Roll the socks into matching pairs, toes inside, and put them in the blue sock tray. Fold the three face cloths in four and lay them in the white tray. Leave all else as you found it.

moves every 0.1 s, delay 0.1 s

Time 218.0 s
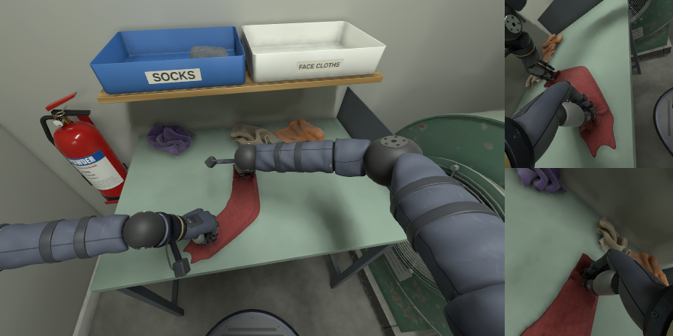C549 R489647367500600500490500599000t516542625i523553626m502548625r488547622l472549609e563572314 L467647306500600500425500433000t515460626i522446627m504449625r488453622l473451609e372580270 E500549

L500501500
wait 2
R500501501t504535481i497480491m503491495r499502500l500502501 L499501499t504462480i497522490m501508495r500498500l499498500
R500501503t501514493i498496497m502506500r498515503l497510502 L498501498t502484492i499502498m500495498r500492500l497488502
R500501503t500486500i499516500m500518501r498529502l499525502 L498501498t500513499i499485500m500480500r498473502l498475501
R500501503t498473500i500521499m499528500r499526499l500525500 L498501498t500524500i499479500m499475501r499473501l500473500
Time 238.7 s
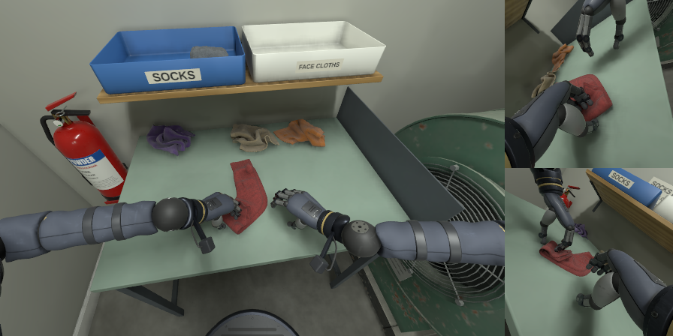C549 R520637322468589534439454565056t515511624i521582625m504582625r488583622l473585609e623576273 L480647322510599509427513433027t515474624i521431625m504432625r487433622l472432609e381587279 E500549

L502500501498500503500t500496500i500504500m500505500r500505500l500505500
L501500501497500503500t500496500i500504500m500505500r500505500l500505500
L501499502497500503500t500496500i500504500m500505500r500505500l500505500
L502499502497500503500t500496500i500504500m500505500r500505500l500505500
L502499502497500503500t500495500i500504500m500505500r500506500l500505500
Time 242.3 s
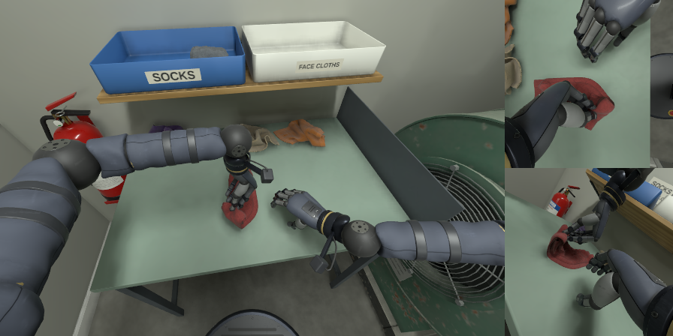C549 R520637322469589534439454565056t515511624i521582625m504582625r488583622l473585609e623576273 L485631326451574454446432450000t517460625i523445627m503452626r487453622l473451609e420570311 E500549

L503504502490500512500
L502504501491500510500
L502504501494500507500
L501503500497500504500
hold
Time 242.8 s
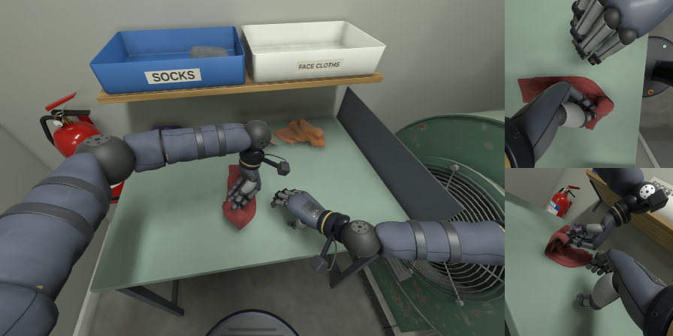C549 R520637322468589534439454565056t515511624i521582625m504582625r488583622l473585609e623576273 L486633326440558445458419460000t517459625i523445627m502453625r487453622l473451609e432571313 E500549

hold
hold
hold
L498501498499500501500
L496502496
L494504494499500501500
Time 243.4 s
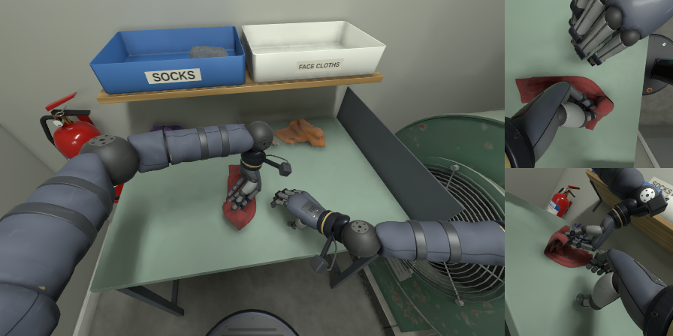C549 R520637322468589534439454565056t515511624i521582625m504582625r488583622l473585609e623576273 L485633325440557444458418461000t517459625i523445627m502453625r487453622l473451609e431572313 E500549

L494505494
L495508495
L497510497
L499510499
L501510501
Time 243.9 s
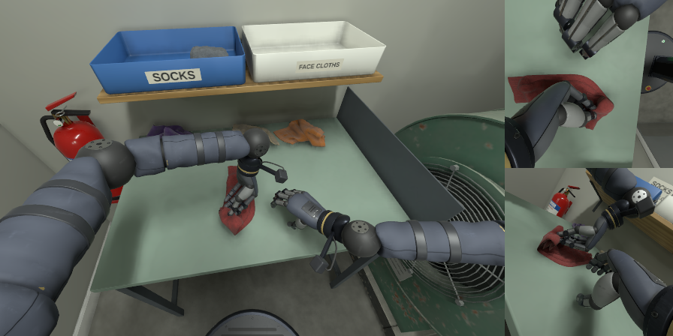C549 R520637322468589534439454565056t515511624i521582625m504582625r488583622l473585609e623576273 L483637323439556444459417461000t517459625i523445627m502453625r487453622l473451609e429574312 E500549

L504509503501500498500
L506509505503500497500
L506507506505500495500e498499500
L505506505508500492500
L503503504510500489500
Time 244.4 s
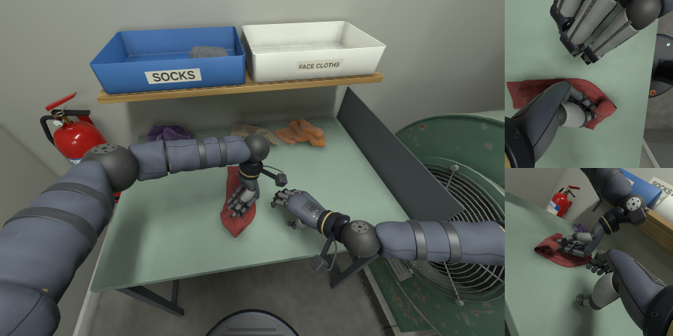C549 R520637322468589534439454565056t515511624i521582625m504582625r488583622l473585609e623576273 L486642325443563447454422457000t517459625i523445627m502453625r487453622l473451609e428575312 E500549

L501502501511500487500
L500501500512500487500
L500500500512500487500
L499499499509500490500
L499500499506500493500
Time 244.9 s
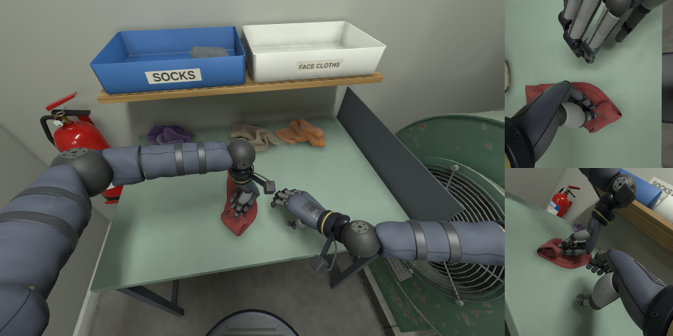C549 R520637322468589534439453565056t515511624i521582625m504582625r488583622l473585609e623576273 L487643327460584464438446443000t517459625i523445627m502453625r487453622l473451609e415576308 E500549

L500500499503500496500
hold
L500500500i496526488
hold
hold
hold
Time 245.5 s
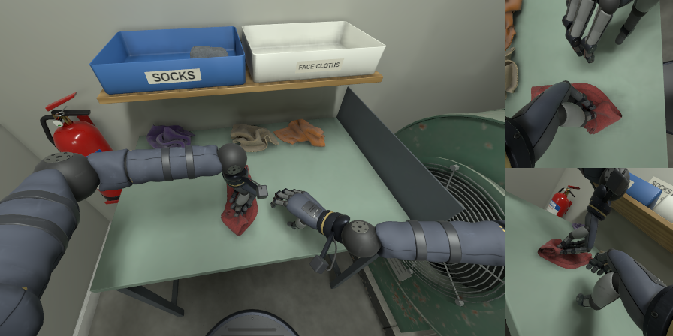C549 R520637322468589534439454565056t515511624i521582625m504582625r488583622l473585609e623576273 L487643327463586466436450441000t517459625i522445627m502453625r487453622l473451609e413576307 E500549

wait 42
L504501502503500498500t503464481i497523490m503508495r500498500l499498501
L508502505504500496500t500484492i498507496m501496498r500492500l498489502
L508502505505500494500t498512499i499488499m500482500r498474502l498477501
L505502504506500494500t497525500i499481498m499476500r499472501l500475500
L502501502508500491500t497529500i499480498m500478500r501483499l501484499
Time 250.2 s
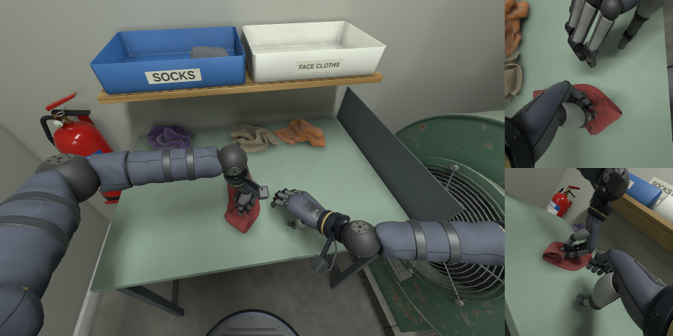C549 R520637322468589534439454565056t515511624i521582625m504582625r488583622l473585609e623576273 L490644329469590471433457439005t517461623i521439626m504442625r486437623l471436611e411578306 E500549

L500500501511500488500i500487499m501484499r502492498l502492499
L499498500513500486500t499506500m500494500r501497499l501495499
L500498499513500486500i501500500m500498500
L500497500513500486500i500501500e476506483
L500497500512500486500t500498500
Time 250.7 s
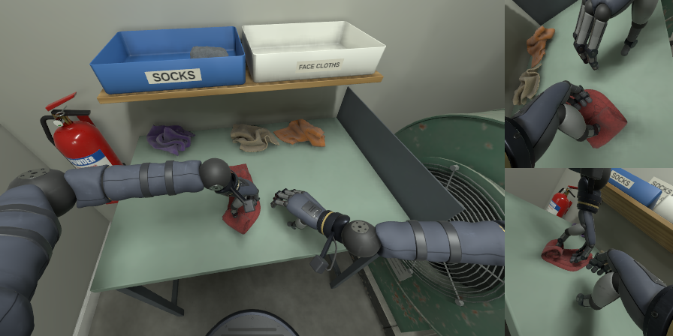C549 R520637322468589534439454565056t515511624i521582625m504582625r488583622l473585609e623576273 L491644330490599491427487433046t515484624i521423625m504423625r488424622l472421609e399582298 E500549

L500497500512500486500
L500497499512500486500
L499497499511500488500
L500497500509500490500t501499500
L500497500508500491500
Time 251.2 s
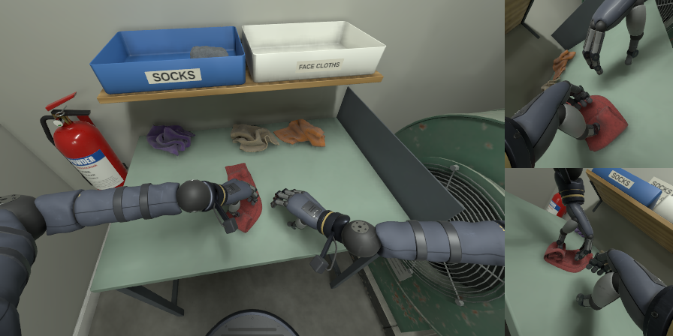C549 R520637322468589534439454565056t515511624i521582625m504582625r488583622l473585609e623576273 L492642331514598513428519433045t515483624i521423625m504423625r488423622l472421609e390588287 E500549

L500498499507500492500
L499499500505500495500
Lt500499500
hold
hold
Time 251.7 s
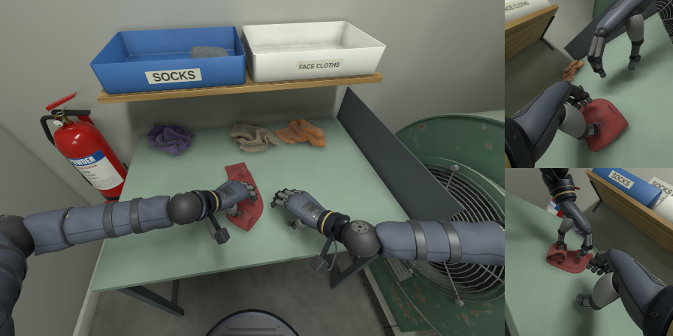C549 R520637322468589534439454565056t515511624i521582625m504582625r488583622l473585609e623576273 L492641331523595521430531436044t516482624i521423625m504423625r488423622l472421609e387591282 E500549

hold
L501495500499498501500
L501490500497496503500t499500500
L501488501496495503500
L501489501497495503500t500501500
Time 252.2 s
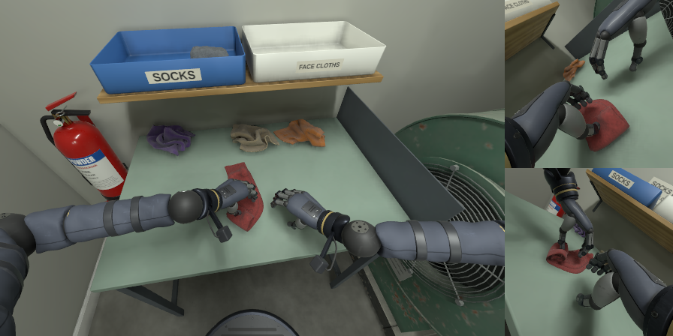C549 R520637322469589534439454565056t515511624i521582625m504582625r488583622l473585609e623576273 L492638331520596519432527432044t515482624i521423625m504423625r488423622l472421609e388590285 E500549

L500493500
L500497499
hold
hold
hold
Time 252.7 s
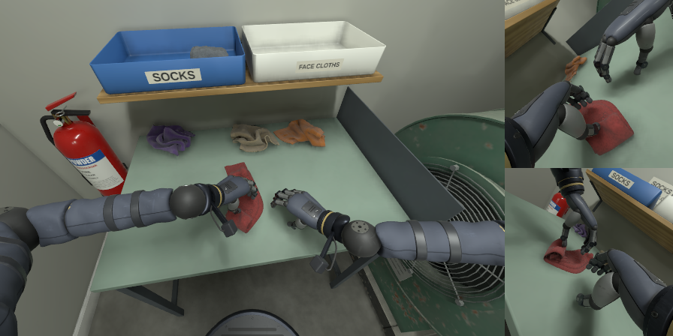C549 R520637322468589534439454565056t515511624i521582625m504582625r488583622l473585609e623576273 L492636331517597518434525429045t515483624i521423625m504423625r488423622l472421609e389590286 E500549

L497500496498498502500t500505500i500495500m500495500r500495500l500495500
L493501492497495503500
L491503490496493504500
L492505489495492504500
L495507492496494503500
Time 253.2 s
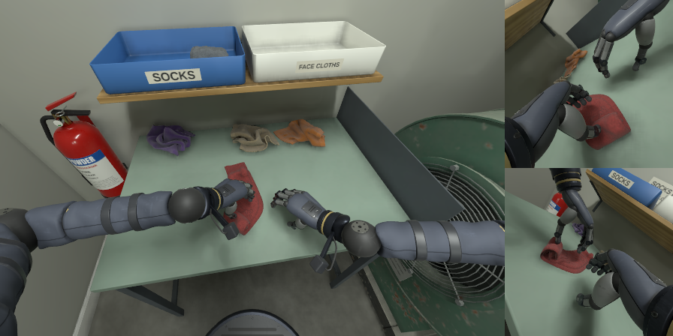C549 R520637322468589534439454565056t515511624i521582625m504582625r488583622l473585609e623576273 L488637326510599513440516422054t515487624i521419625m504419625r487419622l472416609e389591285 E500549

L497510495499497501500
L498515497501499499500e499506494
L498517498502499498500e498507493
L499516499502500499500
L500512500502500499500
